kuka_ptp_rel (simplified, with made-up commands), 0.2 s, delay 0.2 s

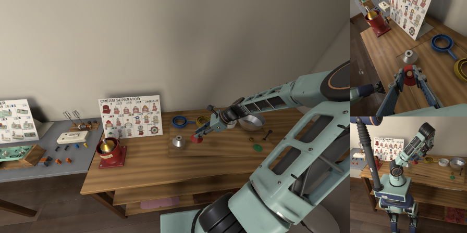R joints 66 39 46 116 14 39 74, 470 -60 191, 22 55 -81, 93 -37 0, 27. Torso joints 418. Base. Camera 3 126 761, 74 -8 -67, -11 -99 0

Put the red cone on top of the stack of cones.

PTP_REL {A1 -3.79, A2 -2.06, A3 2.26, A4 2.87, A5 2.47, A6 -4.02, A7 3.41}
GRIP(21.1)
SET_torso({t1 1.7})
